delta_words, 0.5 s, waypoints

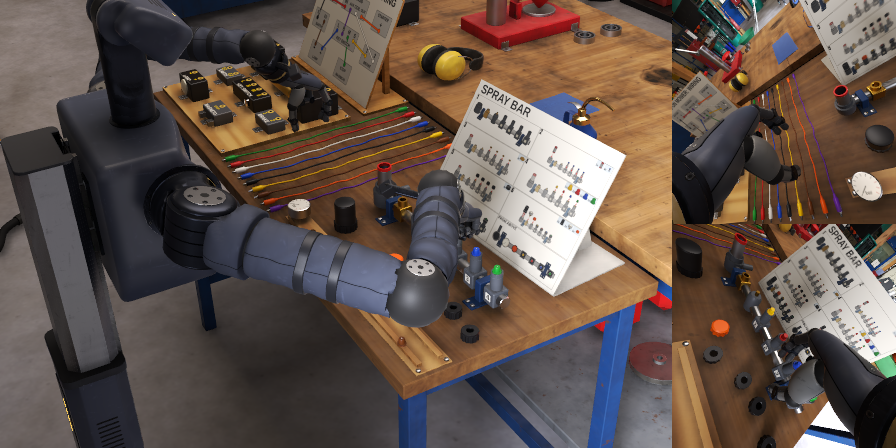R 164 1009 1434, 1 100 2, 41 -2 91, 44, tips 15 17 124, 24 76 125, 7 77 125, -10 40 66, -22 39 59. L -103 923 1823, 0 100 0, -80 0 -61, 60, tips 15 -9 124, 24 -84 125, 6 -85 126, -10 -40 66, -21 -39 60. Base. Camera 1985, -3 55 84, 100 5 0

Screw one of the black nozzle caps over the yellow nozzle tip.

R left 92 down 70 away 46 tipnear 1 ccw 6t500500500i500500500m500500500r500500499l500500500 L right 0 close 1t500500500i500500500m500500500r500500500l499500499 B500500500
